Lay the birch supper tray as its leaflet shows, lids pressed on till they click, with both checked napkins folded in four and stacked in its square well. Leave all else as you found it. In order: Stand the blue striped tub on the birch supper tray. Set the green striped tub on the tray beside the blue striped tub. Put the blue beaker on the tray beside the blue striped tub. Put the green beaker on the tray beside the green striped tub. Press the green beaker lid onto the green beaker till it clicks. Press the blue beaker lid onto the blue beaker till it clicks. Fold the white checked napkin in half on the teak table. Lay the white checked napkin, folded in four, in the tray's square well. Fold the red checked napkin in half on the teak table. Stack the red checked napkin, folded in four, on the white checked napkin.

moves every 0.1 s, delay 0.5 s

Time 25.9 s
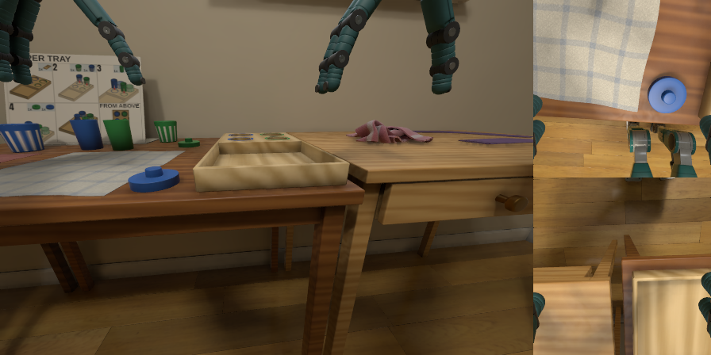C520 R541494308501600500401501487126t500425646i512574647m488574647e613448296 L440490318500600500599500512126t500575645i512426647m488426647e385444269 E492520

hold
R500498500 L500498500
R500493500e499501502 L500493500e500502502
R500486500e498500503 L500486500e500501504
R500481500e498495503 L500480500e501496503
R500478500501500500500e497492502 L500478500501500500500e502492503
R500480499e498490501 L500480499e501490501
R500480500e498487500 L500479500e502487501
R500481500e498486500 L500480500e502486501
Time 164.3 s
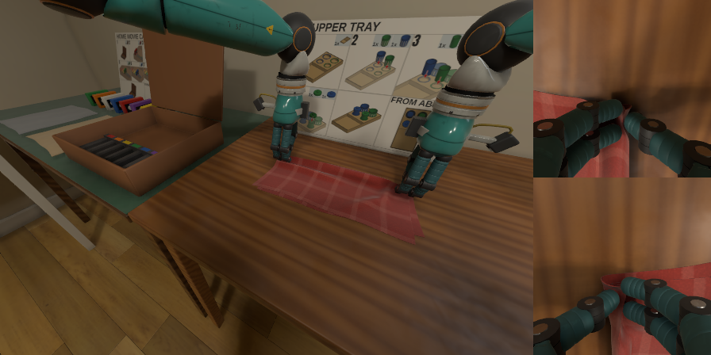C538 R576563315499600498452498412006t500487645i512510646m488510646e594487246 L517562347500600499547501588006t500513645i512489646m488490646e450487321 E530538

R508499516 L509499515
R509496518 L510496517
R507490515 L508490515
R502475507 L505475507
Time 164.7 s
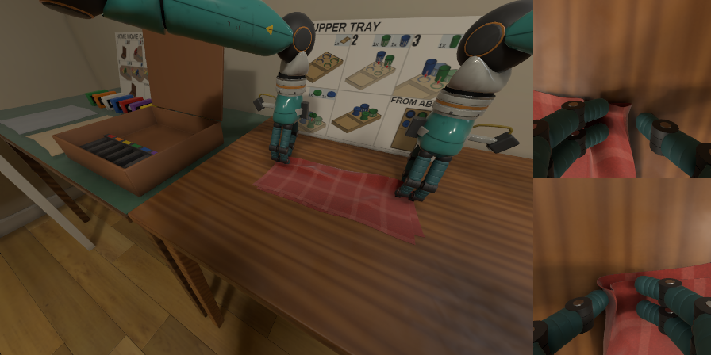C538 R576563315499600498452498412022t500480645i512519647m488519647e594487246 L517562347500600499547501588022t500520646i512481646m488481646e450487321 E530538

R494462498500502500500t500496500i500504500m500504500 L503463498501503500500t500504500i500496500m500496500
R483461492500513500500t500487500i500513500m500513500 L508462493501514500500t500513500i500487500m500488500
R473468488500524500500t500487500i500513500m500513500e514484495 L513468490500525500500t500513500i500487500m500487500
R468472487500530500500i500510500e510485497 L516472489499531500500i500490500
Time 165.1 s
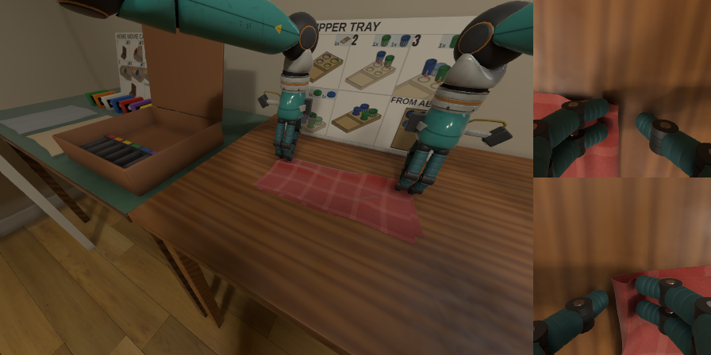C538 R579562321499600498452498412022t500480645i512519647m488519647e588487250 L520561353500600498547502588022t500520646i512481647m488481646e455486320 E530538

R465473486500531500500 L518473489500532500500
R463473486499531500500 L519474488500532500500
R464473486499531501500 L518475488500532500500
R464473486500531501500 L518474488500532500500
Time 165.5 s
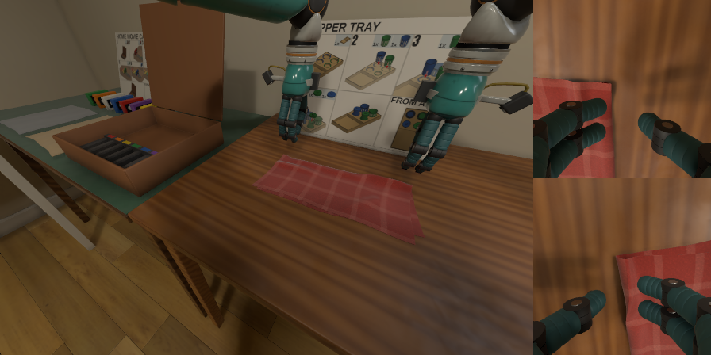C538 R576549321499600499445498416031t500475646i512523647m488523647e591480249 L523548353500600500555500583030t500524646i512477647m488477646e456480322 E530538

R464474486499531500500 L518474488500531500500
R463474486499531500500 L518474488500531500500
R463473486500531500500 L518474489500532500500
R464474486500530501500e488486508 L518474489500532500500
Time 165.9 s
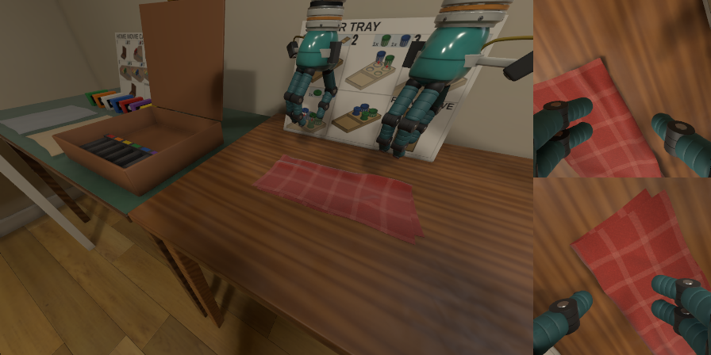C538 R561536315500600500414500449049t500466645i512533647m488533647e594475249 L530536348500600500587501549049t500534646i512467647m488467646e461474322 E530538

R467476487499528501500 L517476489500529500500
R473480489499523500500 L514481491500524500500
R480486492499517500500 L510487493499518499500
R490492496500509500500 L505492497500509499500
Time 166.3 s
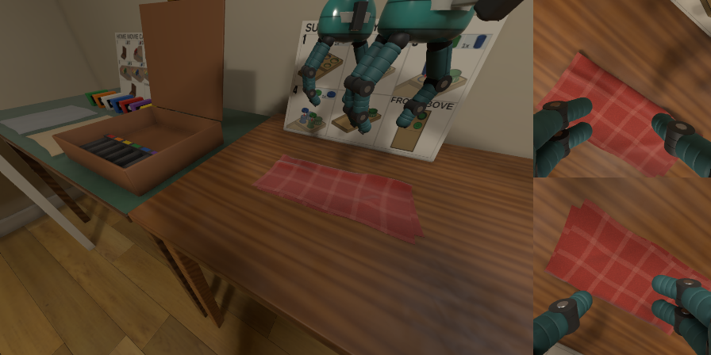C538 R545524309500600500400500493049t500466645i512533647m488533647e591471251 L538524343499600500600501502049t500534646i512467647m488467646e467468321 E530538

R497498499500503500500 L502497499500503500500
L500500500
hold
R501502500t500504500i500496500m500496500 L500502500t500496500i500504500m500504500
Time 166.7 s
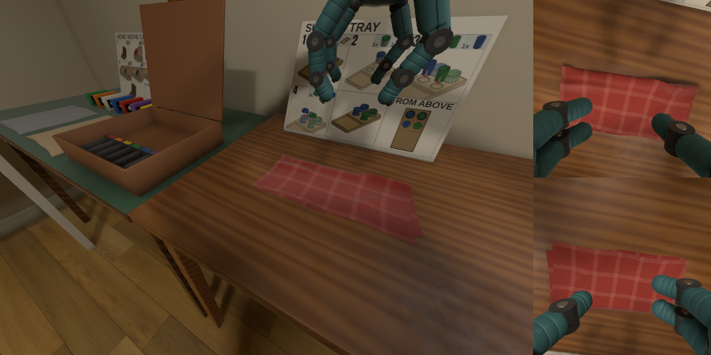C538 R531514304500600500406500533049t500466645i512533647m488533647e586465254 L545514338499600500592501460049t500534646i512467647m488467646e474462319 E530538

R502511502500501500500t500505500i500495500m500495500 L500511499t500495500i500505500m500505500
R505522505501501500500t500505500i500495500m500495500 L500523497499500501500t500495500i500505500
R508535509502502500500t500503499 L500535496498500501500i500502500m500501500
R510543511503502500500t500501500i500499500m500499500 L500543495498500501500t500494498i500504499m500504499
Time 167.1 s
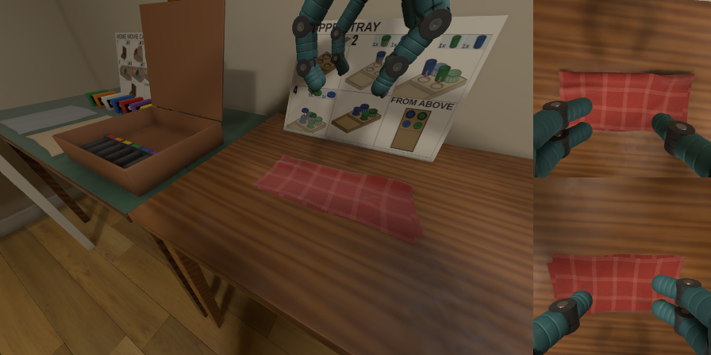C538 R528512303500600500409500541049t500466645i512533647m488533647e584464255 L547512337500600500588500452049t500534646i512467647m488467646e475461318 E530538

R510547511503502499500t500501500i500499500m500499500 L500547494498500502500t500499500i500501500m500502500
R510547510503502499500 L500548493498500502500
R510547510503502500500e500521496 L500548493498500501500
R510547510503502500500 L500547493498500501500t500501500
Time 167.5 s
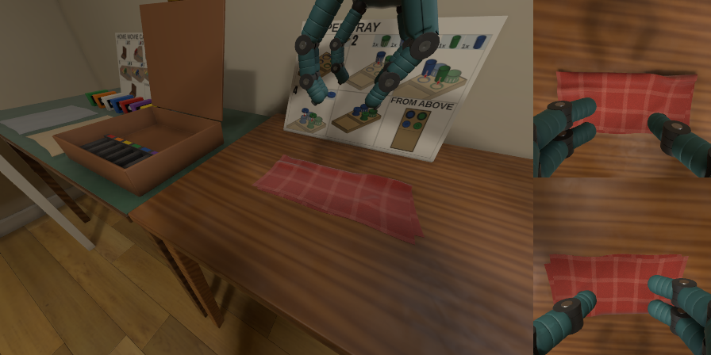C538 R529517304500600501409500542041t500470646i512529647m488529647e585467255 L547517336499600499588500452041t500530646i512471647m488471646e475464318 E530538

R508542509503502499500 L500541495499500501500
R505537506502502499500 L500536497499500501500
R503529504 L500529499
R501524501 L500523499
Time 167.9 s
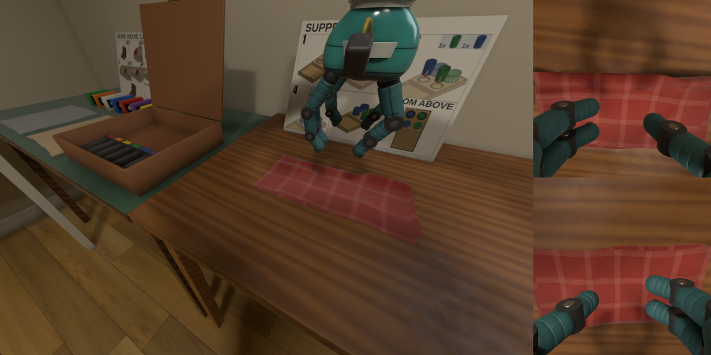C538 R534537308501600504411499545038t500472645i512527647m488527647e585478253 L547537334497600496588501452037t500527645i512473646m488473646e476474317 E530538

R500518500 L499517500
R499513500 L500512500
R501507500 L500507500
hold
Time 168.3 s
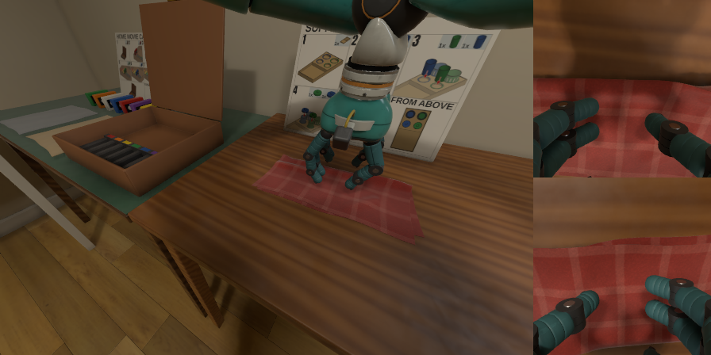C538 R537554312502600507412499547038t500472645i512527647m488527647e583487252 L547554332495600493588501452038t500528645i512473647m488473646e479484314 E530538

hold
R500504500 L499506500
Rt500503501i500496500m500496500 L499505500t500497501i500503501m500504500
Rt500504501i500495500m500495500 Lt500496501i500504501
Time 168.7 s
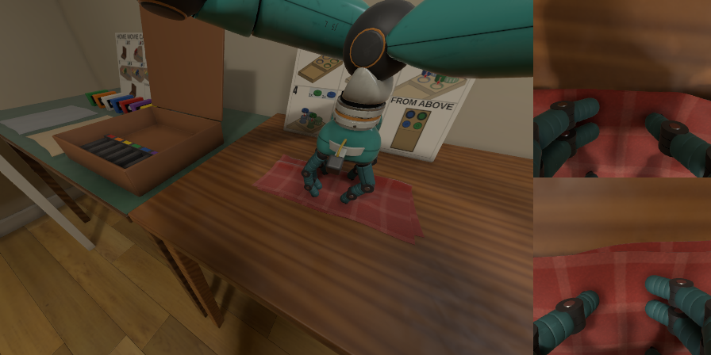C538 R537564313503600508412499548038t500472645i512527647m488527647e582491251 L547563332495600493588501452038t500528645i512473646m488473646e481488312 E530538

Rm500495500 Lm500505500
Rt500499500i500495500m500495500 Lt500495500i500504500m500504500
Rt500499500i500495500m500495500 Lt500495500i500505500m500504500
Ri500495500m500495500 Lt500495500m500504500
Ri500495500m500495500 Lt500495500m500504500
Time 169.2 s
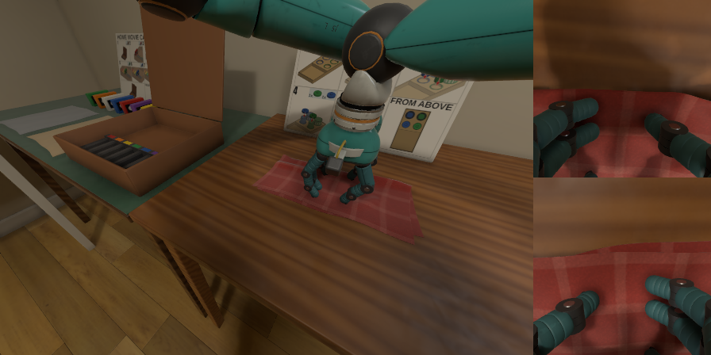C538 R538564313503600508412499548037t500472645i512527647m488526647e582491252 L547563332495600494588501452037t500527645i512472646m488474646e481488312 E530538

Ri500495500m500495500 Lt500495500i500504500m500504500
Ri500495500m500495500 Lt500495500i500504501m500504500
Ri500495500m500495500 Lt500495500m500504500
Ri500495500m500495500 Lt500496500i500504501m500504500
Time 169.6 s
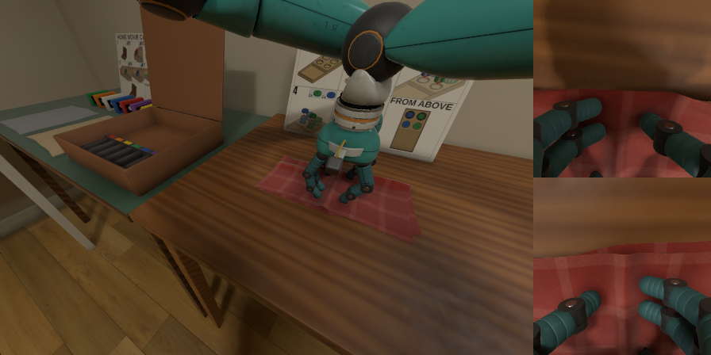C538 R538564313503600508412499548031t500473645i512522646m488520647e582491252 L547563332496600494588501452029t500523646i512475646m488479646e481488312 E530538

Ri500496500m500495500 Lt500496500i500504500m500504500
Ri500496500m500494500 Lt500496500m500505500
Ri500496500m500494500 Lt500496500i500504500m500505500
Ri500496500m500494499 Lt500496500i500503501m500505500
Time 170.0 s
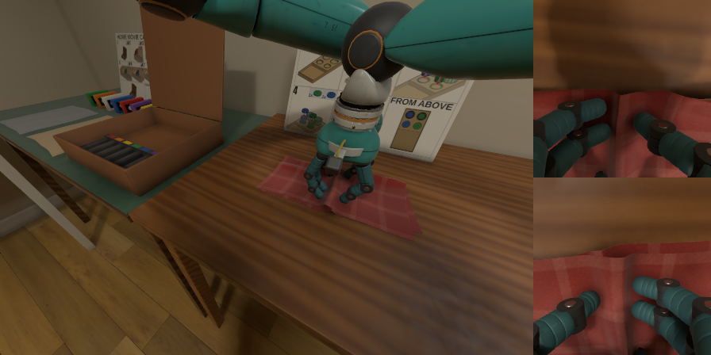C538 R537564313503600508412499548025t500473645i512516646m488515647e582491252 L547563332496600494588501452019t500518645i512479646m488484646e481488312 E530538

Ri500496500m500494499 Lt500496500i500503501m500505500
Ri500496500m500495500 Lt500501500i500503501m500505500
Ri500496500 Li500504501m500505500
Ri500496500 Lm500506500
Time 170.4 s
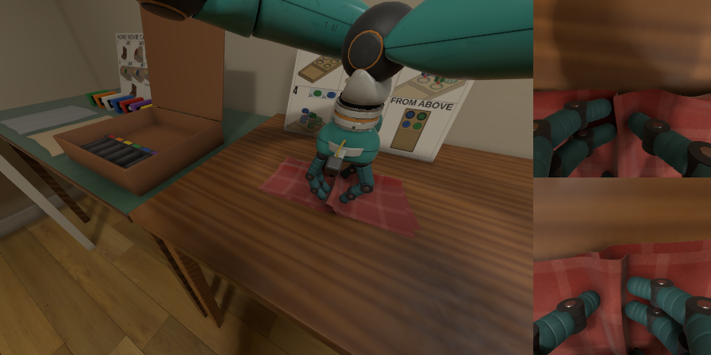C538 R537564313503600508412499548020t500473645i512512646m488509647e582491252 L547563332495600494588501452010t500513645i512483646m488488646e481488312 E530538

Ri500496500 Li500504500m500506499
Ri500496500 Lt500497499i500501500m500502499
Ri500501500m500499499 Lt500493498i500503499m500504498
Rt500504499i500499499m500496498 Lt500491497i500504498m500505497
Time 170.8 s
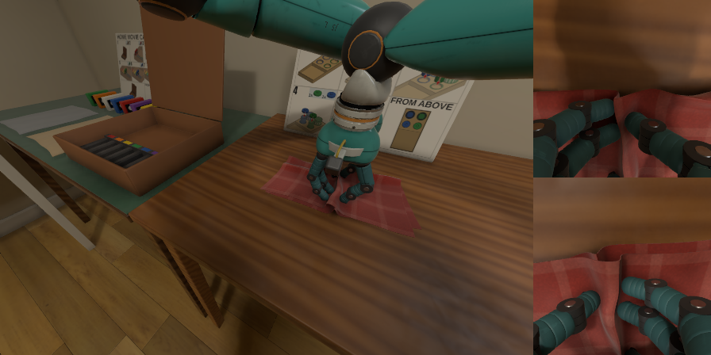C538 R538564313503600508412499548015t500473645i512507646m488502647e582491252 L547563332495600494588501452005t500511646i512486646m488493647e481488312 E530538

Rt500507498i500497498m500494497
Rt500508498i500496498
hold
Rm500497499
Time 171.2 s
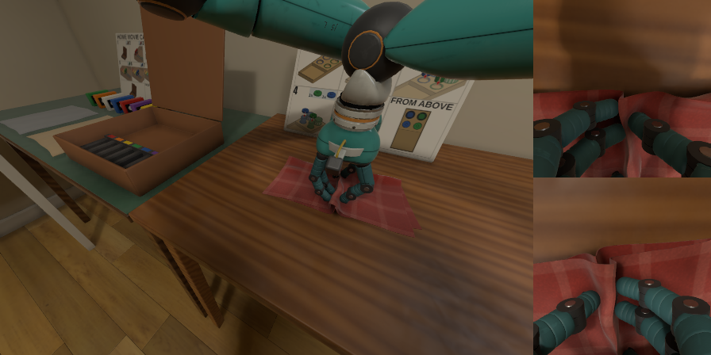C538 R538564313503600508412499548012t500473645i512503646m488501647e582491252 L547563332495600494588501452003t500513645i512489646m488496647e481488312 E530538

Ri500498500
hold
Rt500503500
hold
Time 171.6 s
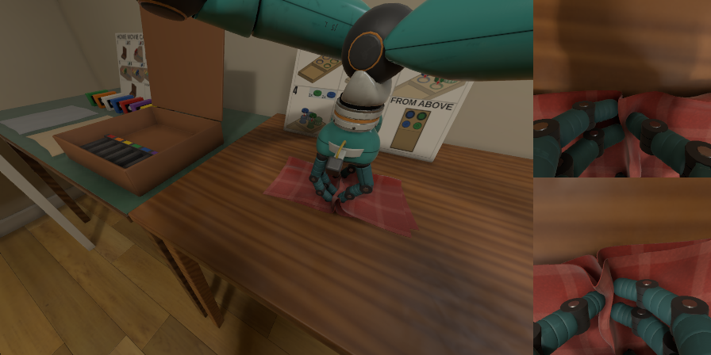C538 R538564313503600508412499548003t500478644i512500644m488497645e582491252 L547563332495600493588501452002t500512645i512489646m488496646e481488312 E530538

R500500500t500505499i500497499m500497498 L499502500t500490496i500506498m500507497
R500489500t500508498i500495498m500495497 L499492500t500488495i500508498m500509496
R500478500t500509498i500495498 L499480500t500487494i500508497
R500472500t500509497m500495497 L500472500m500510496
R499476499i500494497 L500476500
R500487499 L500487500
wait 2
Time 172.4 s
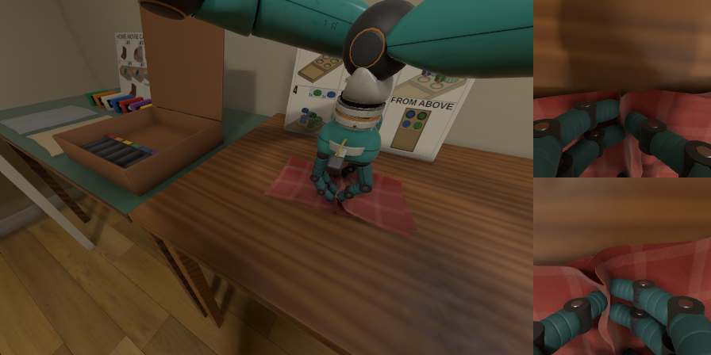C538 R537562312503600508412499548000t500480644i512498644m488496644e582490251 L547561331495600493588501452000t500510645i512491645m488496646e480487313 E530538

hold
hold
hold
L500502499
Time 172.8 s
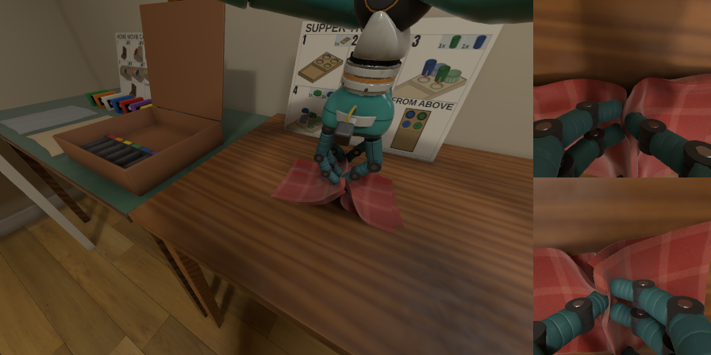C538 R538552313503600508412498548000t500481644i512498644m488496645e584486252 L547552332495600494588501452000t500510645i512492645m488496647e479482315 E530538

hold
L500502499
hold
hold
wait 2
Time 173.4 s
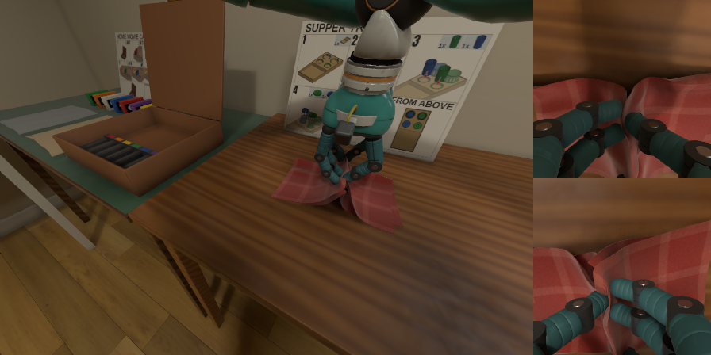C538 R538552313503600508412498548000t500481644i512498644m488496645e584486252 L547552332495600493588501452000t500510645i512492645m488496647e479482315 E530538

R499489497e504492500 L498489498
R498477494e507485500 L496476495
R497467491 L495466492
R496464489 L493464490
R495466486500497500500 L491467487500498500500
R494473482500493500500 L489473483499494500500
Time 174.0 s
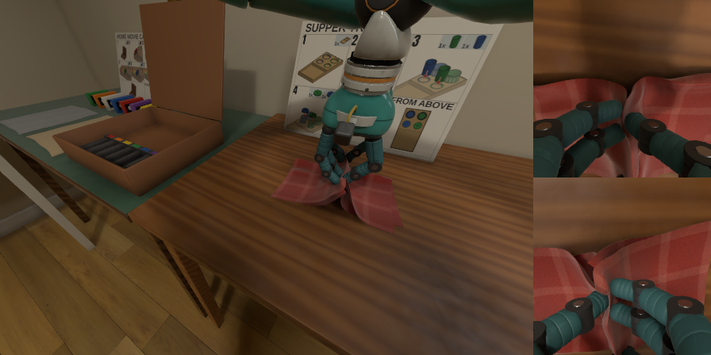C538 R537552312502600508412498548000t500481644i512498644m488496645e584486252 L547552331495600493588501452000t500510645i512492645m488496647e479482315 E530538

R493482479499488500500 L487481481499490500500
R493488478499484500500 L486488479499488500500
R492492476499482500500 L485493477499486500500
R491494475500482499500 L484494476499486500500
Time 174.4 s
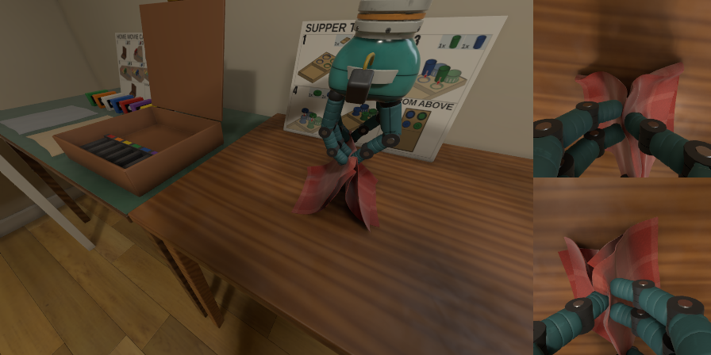C538 R536537308503600509412498547000t500481644i512498644m488496645e587479252 L544537327495600494588501452000t500510645i512492645m488496647e474475318 E530538

R491495474500482499500 L483494476499486500500
R492495474499482499500 L483495476499486500500
R492495475499483500500 L484495476499486500500
R492495477500484500500 L485495478499487500500
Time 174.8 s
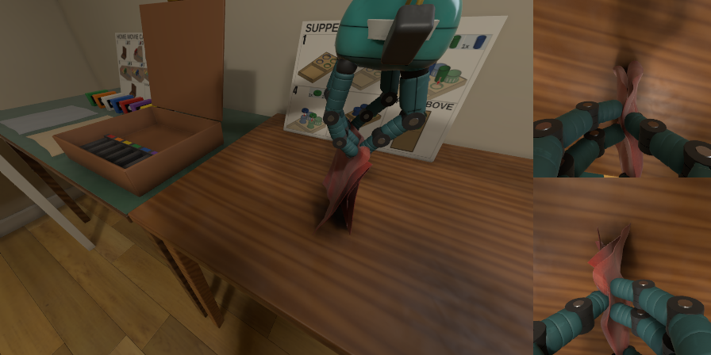C538 R533530299501600508404498529000t500481644i512498644m488496645e591474250 L538529319497600493594501467000t500510645i512492645m488496647e466471321 E530538

R493496481500487500500e503495499 L488496482500489501500
R495498486499491500500 L491498487500492501500
R498499493499495500500 L495499494
R499499498
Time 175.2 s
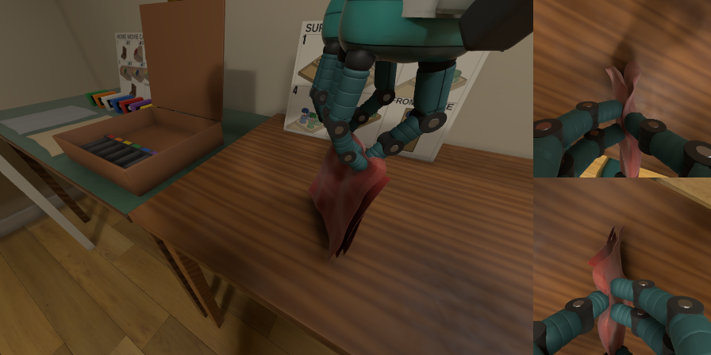C538 R529527288500600508400500502000t500481644i512498644m488496645e594473248 L531527308499600492599500488000t500510645i512492645m488496647e458471323 E530538

R500500500 L500500500499500500500
hold
hold
hold
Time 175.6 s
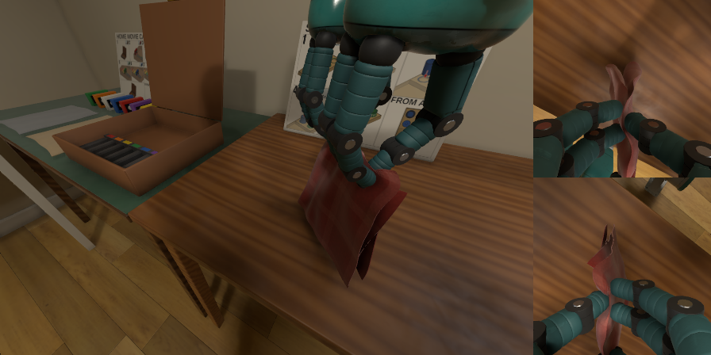C538 R526526280498600508401500485000t500481644i512498644m488496645e596472248 L526525301500600492600500502000t500510645i512493645m488496647e453470323 E530538

L501500500
R500499501 L501499500
hold
hold
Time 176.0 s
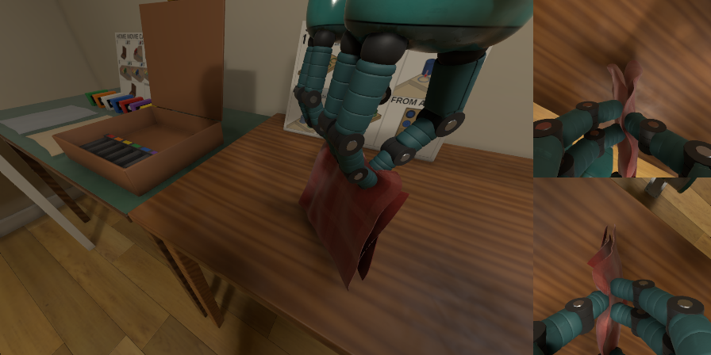C538 R526526280498600508401500484000t500481644i512498644m488496645e596472248 L525525301500600491600500502000t500510645i512493645m488496647e453470323 E530538

hold
E497500
E479500
E449500
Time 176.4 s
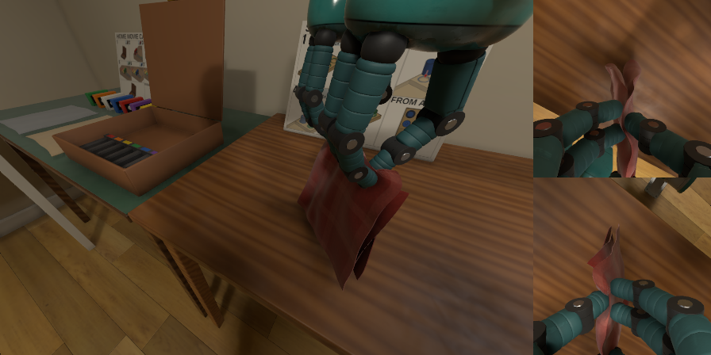C538 R526525280498600508401500484000t500481644i512498644m488496645e596471248 L526525301500600491600500502000t500510645i512493645m488496647e453470323 E530538

E416500
E392500
E385500
E396500
